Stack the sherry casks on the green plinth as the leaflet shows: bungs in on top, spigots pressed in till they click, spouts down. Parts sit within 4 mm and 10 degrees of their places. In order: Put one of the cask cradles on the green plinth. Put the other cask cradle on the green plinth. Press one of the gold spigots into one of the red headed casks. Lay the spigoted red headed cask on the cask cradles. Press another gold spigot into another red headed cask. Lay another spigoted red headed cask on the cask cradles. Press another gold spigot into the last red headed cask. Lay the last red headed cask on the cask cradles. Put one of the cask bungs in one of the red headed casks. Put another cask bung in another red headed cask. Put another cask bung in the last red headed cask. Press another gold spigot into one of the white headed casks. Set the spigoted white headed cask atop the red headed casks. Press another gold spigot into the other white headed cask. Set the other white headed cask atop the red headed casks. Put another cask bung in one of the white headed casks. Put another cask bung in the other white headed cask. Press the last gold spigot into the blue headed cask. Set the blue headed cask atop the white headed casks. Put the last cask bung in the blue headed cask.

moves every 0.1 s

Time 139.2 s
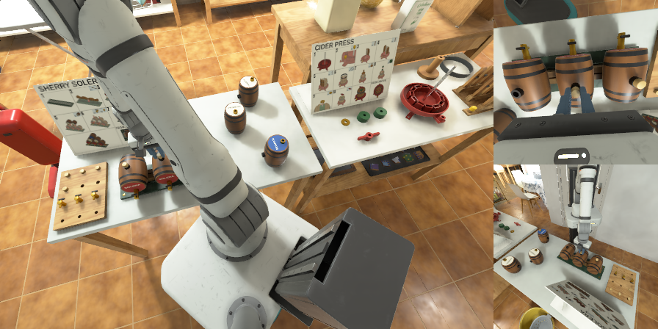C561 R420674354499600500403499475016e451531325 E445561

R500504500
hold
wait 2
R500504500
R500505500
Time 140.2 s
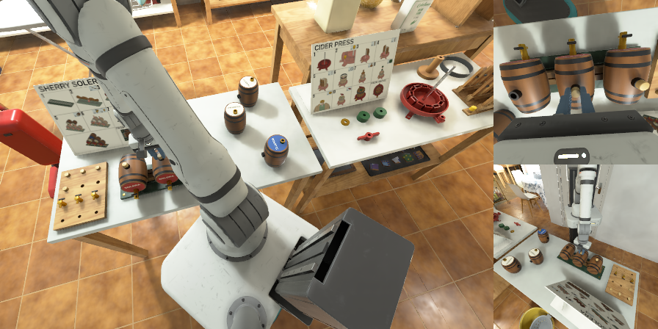C561 R420675355499600500403499475016e449533327 E445561

R500514500
hold
R500514500
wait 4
R500512500
R500510500
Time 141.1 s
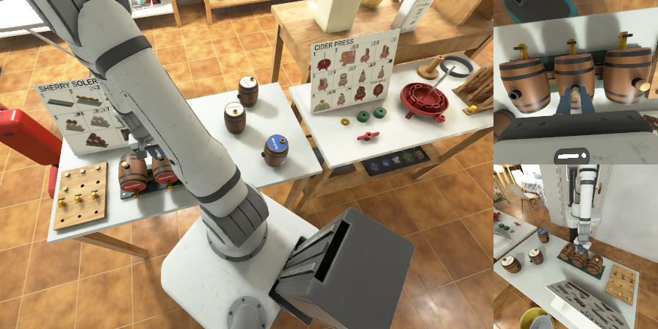C561 R420676355500600500403500475016e449533327 E445561

R500507500
R500504500
R500502500
R500501500
hold
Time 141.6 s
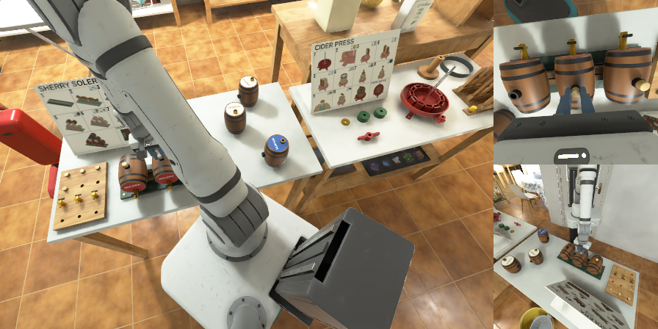C561 R420676354500600500403500475016e450532326 E445561

R500500500500500500512
hold
hold
hold
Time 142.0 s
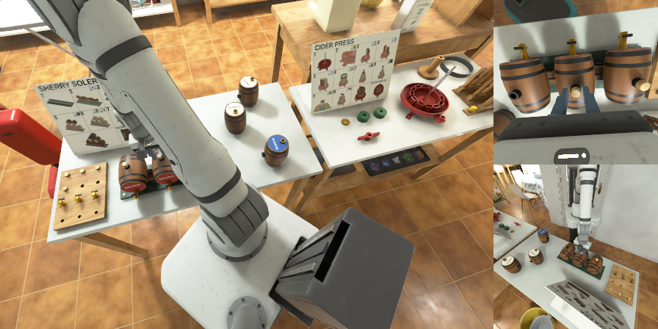C561 R420676354500600500403500475028e450533326 E445561

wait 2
R500498500
R499494499500500500508
R494486498
R487480497
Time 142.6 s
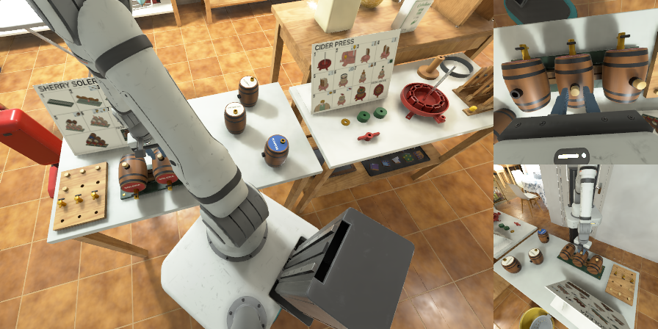C561 R419673354500600500403500475032e451531324 E445561

R475477495
R463478492
R451484490
R443491489
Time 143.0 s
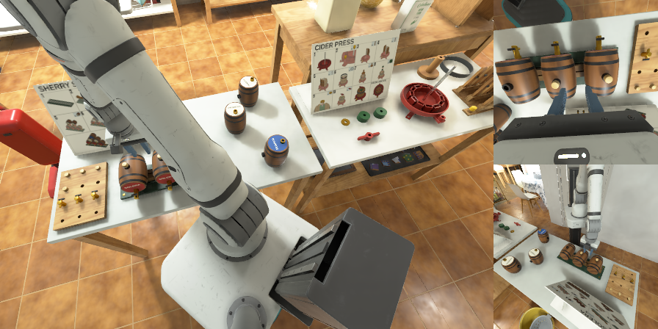C561 R408665352500600500403500475036e448529318 E445561

R439500490
R438506491500499500500
R439512492
R440516493
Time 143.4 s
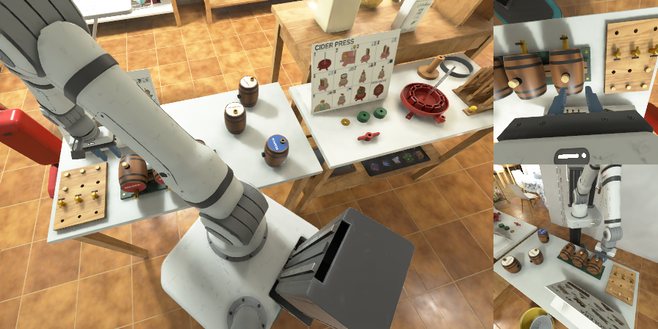C561 R381666347500600500403500474036e435538316 E445561

R441520494
R441522494
R442524494
R443526493
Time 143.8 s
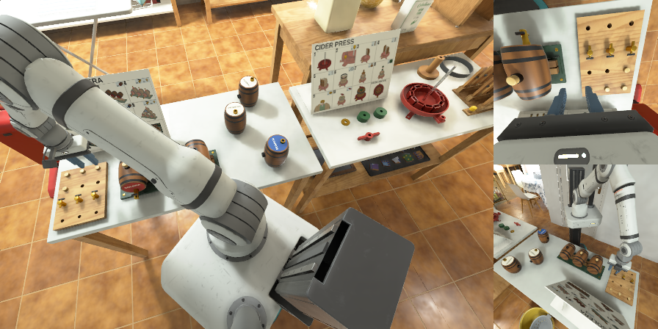C561 R357675345501600500403501474036e420553316 E445561

R443527492
R444527491
R446525490
R449523490
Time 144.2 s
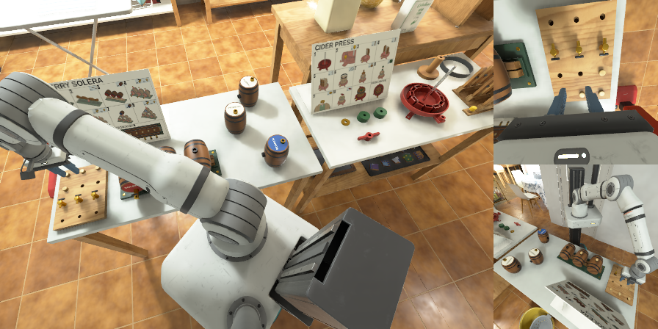C561 R334685341501600500404501474036e407574315 E445561

R458519490
R468515491
R480509494
R489505497
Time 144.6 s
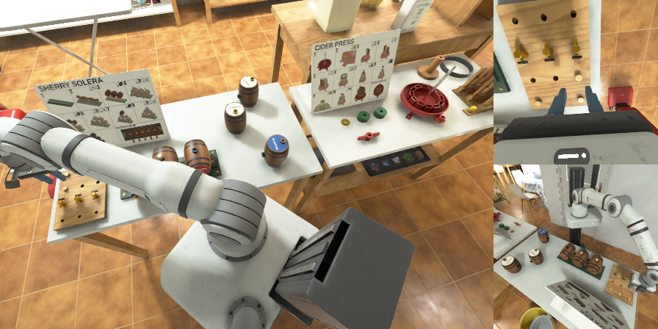C561 R320692337501600500404500474036e400592312 E445561

R495502499
hold
hold
hold
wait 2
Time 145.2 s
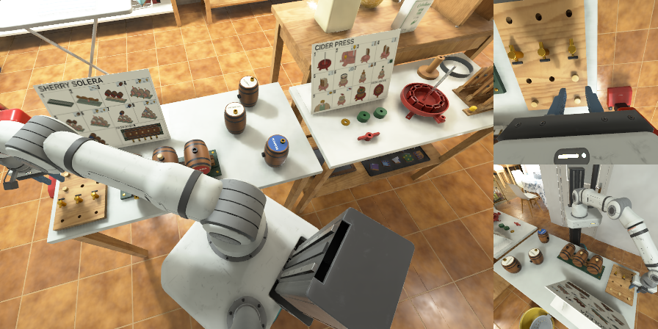C561 R319692337500600500404500474036e400594312 E445561

hold
R501504499
R501509497
R501517495
R501523493
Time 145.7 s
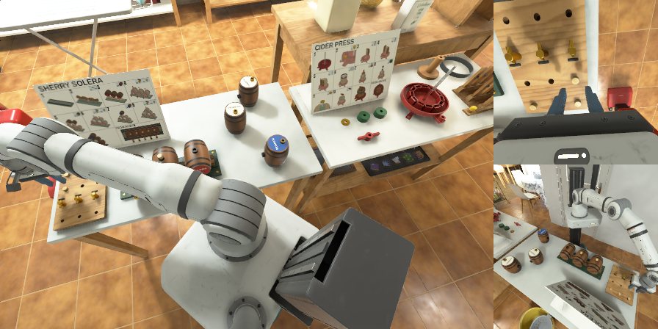C561 R319696336500600500404500474036e399595312 E445561

R502525494
R501521496
R501514498
R500507499
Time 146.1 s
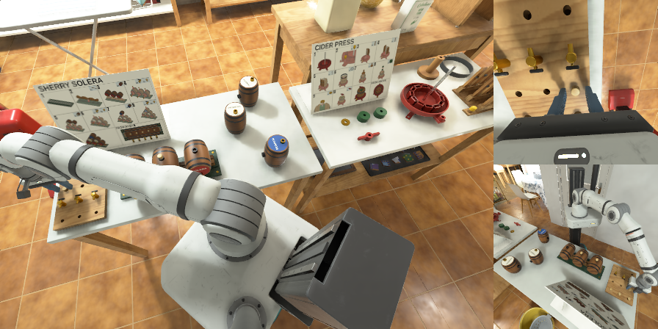C561 R320704334500600500404500474036e398601311 E445561

hold
R500501500
R500500500500500500464
hold
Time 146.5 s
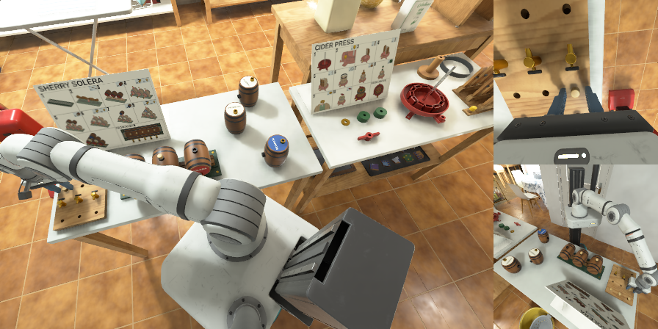C561 R320705334500600500404500474036e398602311 E445561

hold
hold
hold
hold
